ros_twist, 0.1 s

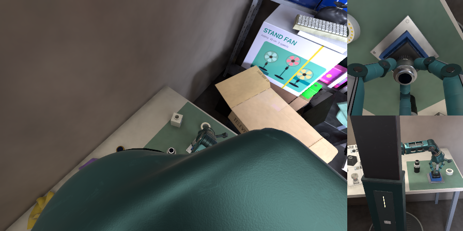R 187 -318 81, 0 0 -100, -51 86 0, 34, tips 0 -25 152, 22 13 152, -23 13 152. Base. Camera 81 -39 915, 37 -28 -89, -61 -79 0

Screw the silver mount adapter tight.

twist: {linear: {x: -0.003, y: 0.003, z: -0.005}, angular: {x: 0.01, y: -0.01, z: 1.66}}
gripper: {position: 0.036}
thumb: {thumb_x: 0.000, thumb_y: -0.012, thumb_z: -0.002}
index: {index_x: 0.000, index_y: 0.000, index_z: 0.000}
middle: {middle_x: 0.000, middle_y: 0.000, middle_z: 0.000}
cmd_vel: {linear: {x: 0.000, y: 0.000}, angular: {z: 0.00}}
